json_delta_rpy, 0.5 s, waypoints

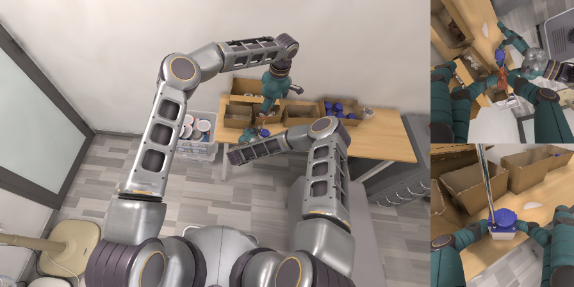R 803 -197 35, 73 -48 -50, -54 -84 2, 56, tips 0 -44 223, 37 138 227, 0 40 224, -37 125 232. L 796 -174 299, 1 -4 -100, -92 40 -2, 19, tips 0 26 231, 37 -124 233, 0 -21 233, -37 -124 232. Camera 46 6 1166, 50 6 -86, 12 -99 0

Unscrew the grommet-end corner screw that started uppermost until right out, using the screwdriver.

{"right": {"position": {"x": 0.2, "y": -0.1, "z": -0.2}, "grip": 0.20, "thumb": {"thumb_x": 0.0, "thumb_y": 14.6, "thumb_z": -4.4}, "index": {"index_x": 0.0, "index_y": 3.4, "index_z": -2.9}, "middle": {"middle_x": 0.0, "middle_y": -21.5, "middle_z": -7.1}, "ring": {"ring_x": 0.0, "ring_y": -0.3, "ring_z": 0.1}}, "left": {"position": {"x": -0.9, "y": 2.0, "z": -1.2}, "rotation": {"roll": 0.2, "pitch": 0.1, "yaw": -53.4}, "grip": 0.02, "thumb": {"thumb_x": 0.0, "thumb_y": -17.8, "thumb_z": -6.8}, "middle": {"middle_x": 0.0, "middle_y": 26.9, "middle_z": -11.0}, "ring": {"ring_x": 0.0, "ring_y": 0.1, "ring_z": 0.0}}}
